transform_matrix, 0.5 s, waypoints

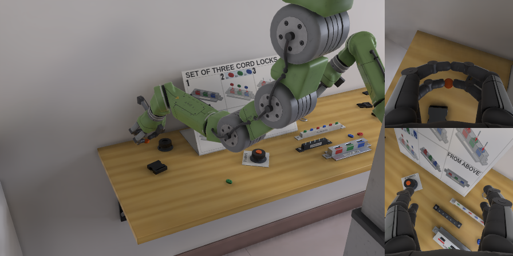R 522 -134 188, 43 39 -81, 67 -74 0, 126, tips 18 -74 147, 18 74 147, -18 74 147, -18 -74 147. L 649 428 69, 54 23 -81, 38 -92 0, 0, tips 18 9 130, 18 -4 130, -18 -15 130, -18 15 130. Base. Camera -571 665 801, 82 -28 -50, -33 -94 -1
right matrix: 0.605 0.667 0.435 0.522 0.540 -0.745 0.391 -0.134 0.585 -0.002 -0.811 0.188; gripper: 0.126; thumb: 0.018 -0.074 0.147; index: 0.018 0.074 0.147; middle: -0.018 0.074 0.147; ring: -0.018 -0.074 0.147
left matrix: 0.750 0.380 0.541 0.649 0.306 -0.925 0.226 0.428 0.587 -0.004 -0.810 0.069; gripper: 0.000; thumb: 0.018 0.009 0.130; index: 0.018 -0.004 0.130; middle: -0.018 -0.015 0.130; ring: -0.018 0.015 0.130
base: 0.000 0.000 0.000

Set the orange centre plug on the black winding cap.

right matrix: 0.605 0.667 0.435 0.522 0.540 -0.745 0.392 -0.135 0.586 -0.002 -0.811 0.188
left matrix: 0.785 0.258 0.563 0.676 0.210 -0.966 0.149 0.353 0.583 0.001 -0.813 0.046; thumb: 0.018 0.007 0.130; index: 0.018 -0.001 0.129; middle: -0.018 -0.012 0.129; ring: -0.018 0.012 0.129
